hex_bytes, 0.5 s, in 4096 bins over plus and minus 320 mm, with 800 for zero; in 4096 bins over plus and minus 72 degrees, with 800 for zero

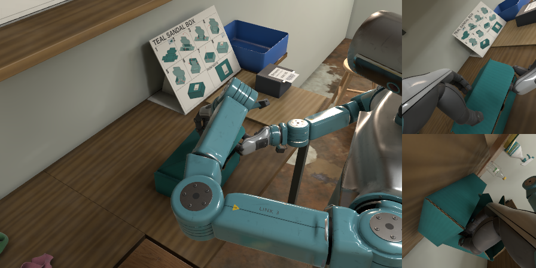R 67 749 918, -84 7 54, -54 0 -84, 0, tips 15 27 124, 20 40 122, 5 41 122. L 29 660 806, 0 100 0, 59 1 -81, 56, tips 15 -11 124, 21 -82 125, 4 -82 125. Base. Camera 853, 0 62 78, 100 1 0

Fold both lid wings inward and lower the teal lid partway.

7E97B77F6800800800F3F7EE7A481280A84C82780081B80A8008008008008008006A4800800800800800800800800800800800800
